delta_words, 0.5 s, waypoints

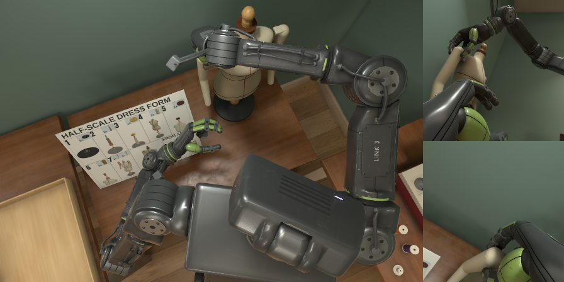R -33 700 417, -1 100 1, -32 -1 95, 28, tips 15 25 124, 24 67 125, 6 68 125, -10 43 56, -22 41 51. L 6 837 230, 100 5 -2, -5 70 -72, 44, tips 15 -17 124, 23 -76 125, 6 -76 125, -10 -40 66, -21 -39 59. Base. Camera 1109, -1 97 26, 100 1 0

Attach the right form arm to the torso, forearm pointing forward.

R right 1 up 16 near 1 open 11t500494500i500507500m500506500r500500500l501499501 L left 1 near 1t500500500i500500500m500500501r500500500l500500500
